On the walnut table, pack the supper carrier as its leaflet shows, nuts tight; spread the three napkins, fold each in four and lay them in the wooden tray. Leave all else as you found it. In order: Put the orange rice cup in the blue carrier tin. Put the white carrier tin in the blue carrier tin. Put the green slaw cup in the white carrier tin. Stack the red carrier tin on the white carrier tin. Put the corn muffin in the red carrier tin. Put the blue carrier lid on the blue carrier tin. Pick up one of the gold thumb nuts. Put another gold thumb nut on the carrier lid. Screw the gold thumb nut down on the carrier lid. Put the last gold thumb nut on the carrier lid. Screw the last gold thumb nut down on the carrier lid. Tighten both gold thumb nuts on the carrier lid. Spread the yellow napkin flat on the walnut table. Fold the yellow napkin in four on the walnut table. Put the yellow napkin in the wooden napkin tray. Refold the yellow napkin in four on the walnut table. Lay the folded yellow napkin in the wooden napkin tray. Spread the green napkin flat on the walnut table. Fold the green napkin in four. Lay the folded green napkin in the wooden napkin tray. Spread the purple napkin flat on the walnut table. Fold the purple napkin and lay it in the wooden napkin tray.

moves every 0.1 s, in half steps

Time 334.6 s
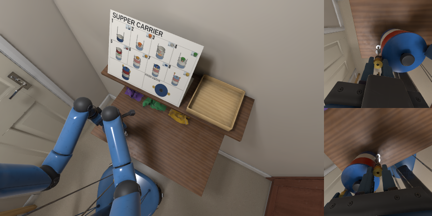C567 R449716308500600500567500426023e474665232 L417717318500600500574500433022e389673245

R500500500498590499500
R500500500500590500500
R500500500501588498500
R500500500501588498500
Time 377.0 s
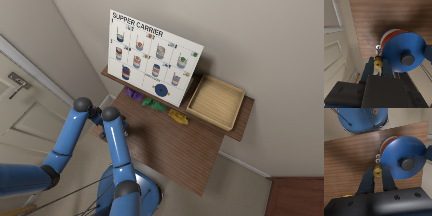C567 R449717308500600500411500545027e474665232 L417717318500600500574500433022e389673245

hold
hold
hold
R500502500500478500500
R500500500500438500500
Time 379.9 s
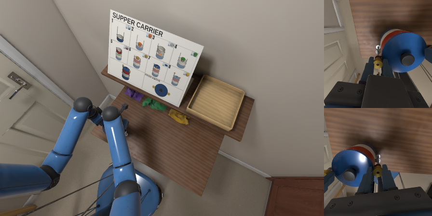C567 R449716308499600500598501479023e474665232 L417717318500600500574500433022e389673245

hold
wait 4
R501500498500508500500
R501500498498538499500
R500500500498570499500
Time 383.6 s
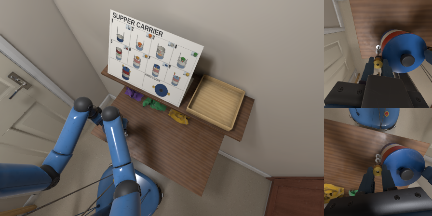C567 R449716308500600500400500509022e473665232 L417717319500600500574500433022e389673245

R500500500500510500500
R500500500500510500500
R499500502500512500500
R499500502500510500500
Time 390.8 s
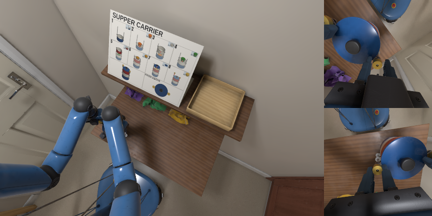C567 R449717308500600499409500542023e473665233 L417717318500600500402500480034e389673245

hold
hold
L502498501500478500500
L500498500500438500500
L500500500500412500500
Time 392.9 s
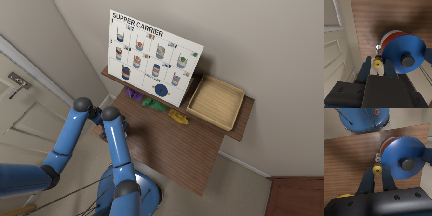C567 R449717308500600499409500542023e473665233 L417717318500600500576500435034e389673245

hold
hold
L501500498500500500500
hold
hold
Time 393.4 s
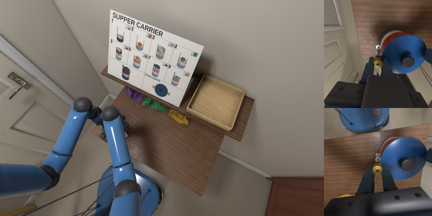C567 R449717308500600499409500542023e473665232 L417717318500600500576500435022e389673245

L501500498500518500500
L501500498500536500500
L501500498500546500500
L503500499500546500500
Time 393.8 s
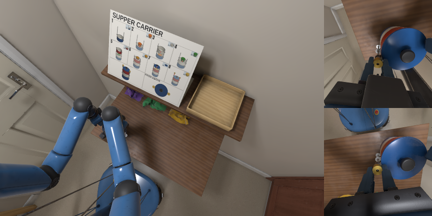C567 R449717308500600499409500542023e473665232 L417717318499600500562501421023e389673245

L503500499498534499500
L503500499498524499500
L501500498500518500500
L502500496500516500500
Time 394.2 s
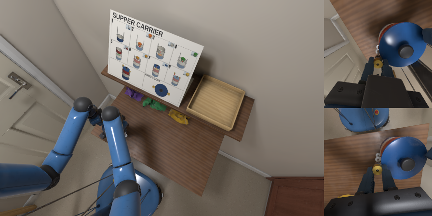C567 R449717308500600499409500542023e473665232 L417717319499600500544501410023e389673245

L502500496500516500500
L501500498498518499500
L501500498498528499500
L501500498500538500500
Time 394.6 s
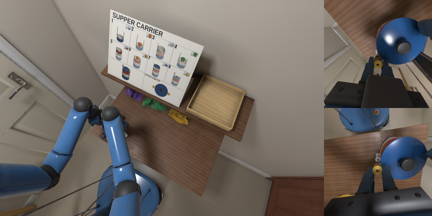C567 R449717308500600499409500542023e473665232 L417717319500600500528500404022e389673245

L501500498500544500500
L501500498500544500500
L501500498500546500500
R500500500500500500500 L500500500500498500500
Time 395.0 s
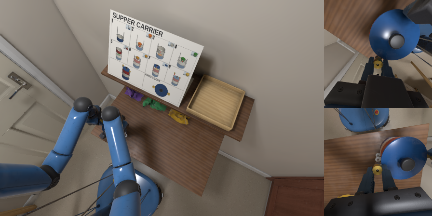C567 R449717308500600499409500542023e473665232 L417717319500600501501501400022e389673245

hold
hold
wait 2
L500500500500508500500
L500500500500516500500
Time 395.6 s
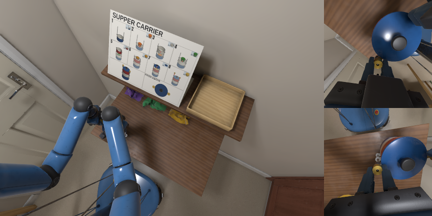C567 R449717308500600499409500542023e473665232 L417717319500600501509501400022e389673245

L498500499500520500500
L500500500500520500500
L501500498500516500500
L501500498500512500500
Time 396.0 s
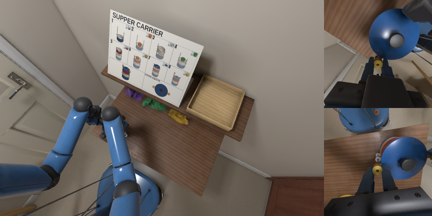C567 R449717308500600499410500543023e473665232 L417717319500600501497501400022e389673245

L501500498500510500500
L501500498500508500500
L501500498500508500500
L501500498500510500500
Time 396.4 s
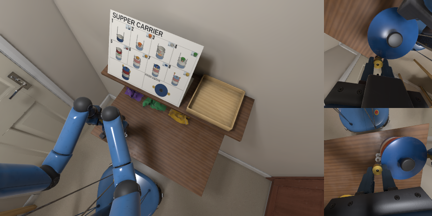C567 R449717308500600499409500542023e473665232 L417717319500600501492501400023e389673245

L501500498500514500500
L501500498500516500500
L501500498500518500500
L499500497500520500500
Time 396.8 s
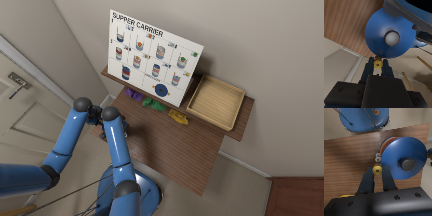C567 R449717308500600499409500542023e473665232 L417717319500600501484501401023e389673245

L499500497499520502500
L501500498499518502500
L501500498500512500500
hold
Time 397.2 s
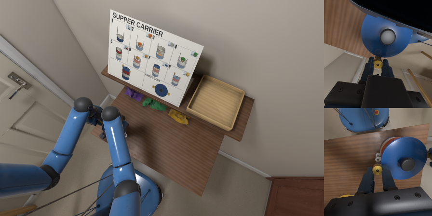C567 R449717308500600499409500542023e473665232 L417717319499600501472501404023e389673245

hold
hold
hold
L500500500500512500500
L500500500500524500500
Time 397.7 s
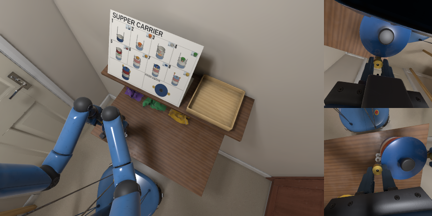C567 R449717308500600499409500542023e473665232 L417717319500600501465501406023e389673245

L499500497500528500500
L499500497500528500500
L500500500500528500500
L500500500499528502500
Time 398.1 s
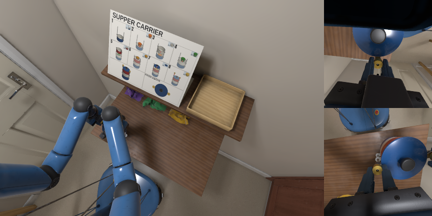C567 R449717308500600499409500542023e473665232 L417717319500600501446500416022e389673245

L500500500500526500500
L500500500500526500500
L501500498500530500500
L501500498500530500500
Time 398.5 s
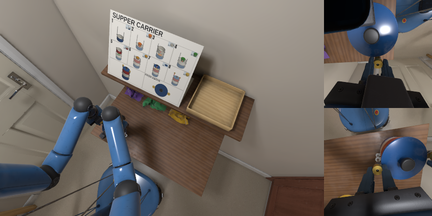C567 R449717308500600499409500542023e473665232 L417717319500600501431500428022e389673245

L499500497498520499500
hold
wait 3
R500500500500500500515 L499500497499502502516
hold
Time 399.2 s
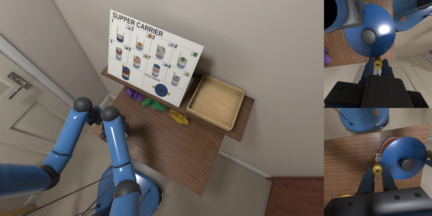C567 R449717308500600499409500542023e473665232 L417717319500600501427500432022e389673245

hold
L500498500500500500500
hold
hold
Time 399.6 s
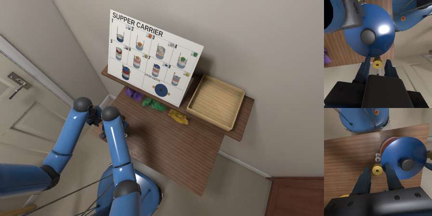C567 R449717308500600499409500542038e473665232 L417717319500600500427500432038e389673245

R500498500500500500504 L500500500500500500504
hold
R500500500500500500493 L500500500500500500492
hold
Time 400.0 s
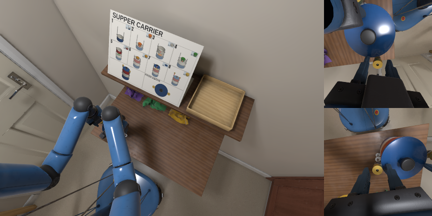C567 R449717308500600499409500542042e473665232 L417717319500600500427500432042e389673245

hold
hold
hold
hold
R500498500500500500506 L500498500500500500507
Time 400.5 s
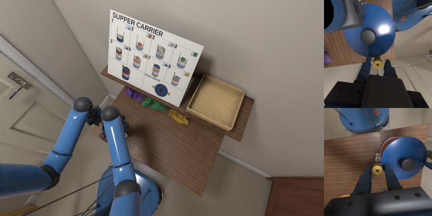C567 R449717308500600499409500542035e473665233 L417717319500600500427500432034e389673245

R500494500 L500494500
R500486500500500500507 L500486500500500500508
R501478498 L501478498
R509474500503498499500 L500474500500496500500
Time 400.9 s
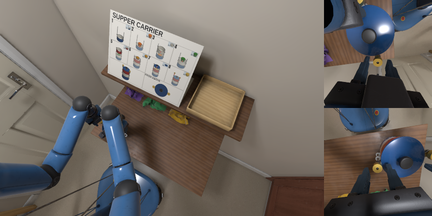C567 R449714308500600499409500542042e473665233 L417714319500600500427500432042e389673246

R521474499504494497500 L502472501501492498500
R537478497504490497500 L505472503504484497500
R554486499506486496500 L506478505504476495500
R569492499510482493500 L510484507504472495500
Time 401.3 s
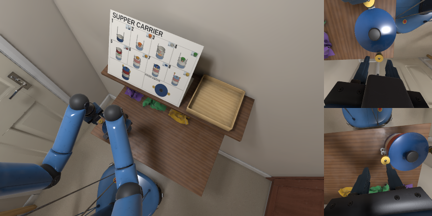C567 R455709308502600502407501537042e476666230 L418709319501600502434502425042e389673247

R578494499511478492500 L510488507505470494500
R582496499511478492500 L510490507505468494500
R580498498510478493500 L509490509505466494500
R578500499511478494500 L509488509507466494500
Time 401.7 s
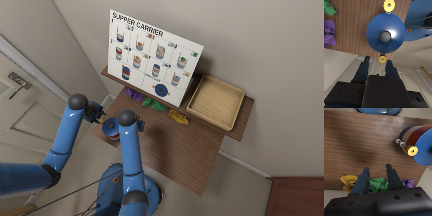C567 R472708308506599511402503522042e481669224 L420706321505600507453508412042e389673247

R576502498513478495500 L509488509507466494500
R575502500514478498503 L510488507505466494500
R574504502514476502500 L512490503503466493500
R572506501514476502505 L517492501504466491500
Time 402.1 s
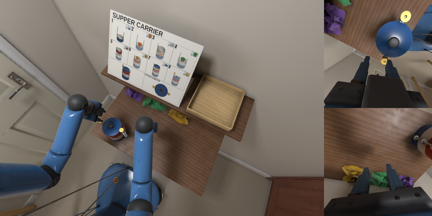C567 R491709308503597523400503502043e486671217 L423704323507599513482514403042e389673246

R573506499514476502500 L522492501504468491500
R575506500516476503500 L523492498502468492500
R575506500517476506500 L525494494501468489500
R571506500515476505503 L529496494501468489503
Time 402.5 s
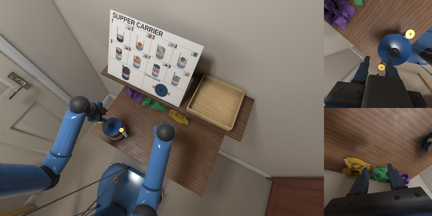C567 R508710308494594534401500484047e489671212 L428702322510598517508517402042e389673245

R560504499513480501500 L530496492501466489500
R544502501511486501500 L528496491501466489504
R529500500506490501500 L528496493501468489500
R516500499 L528494493501468489505
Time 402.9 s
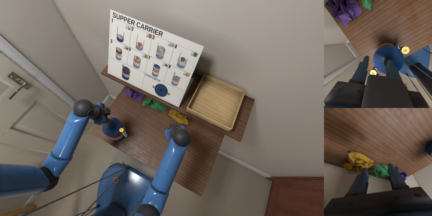C567 R518711308488591540404500472050e492671212 L434701321513597521534516407046e388673245

L528494493501468489500
R500500500500500500500 L528496493501468489500
L528496493501466489500
L528494491501466489500
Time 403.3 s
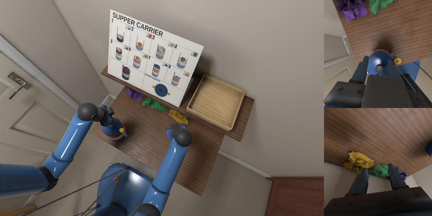C567 R519711308488591540404500471050e493671213 L440700319515596525558512419047e388673244

L528494491501466489503
L525496494500470491500
L522496495500474491500
L518496495501480494500
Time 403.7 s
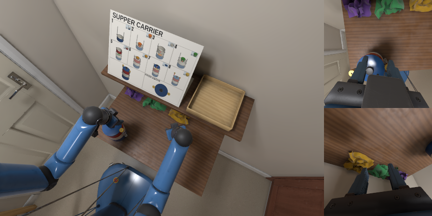C567 R519711308488591540404500471050e493671213 L446699318515595529574508433050e388673245

L511498496500488496500
L505500498499494497500
hold
hold
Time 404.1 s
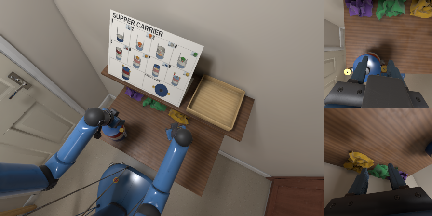C567 R519711308488591540404500471050e492671213 L448699317515594530580506440050e388673245

L500498500
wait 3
R498500499
R498502499
hold
hold
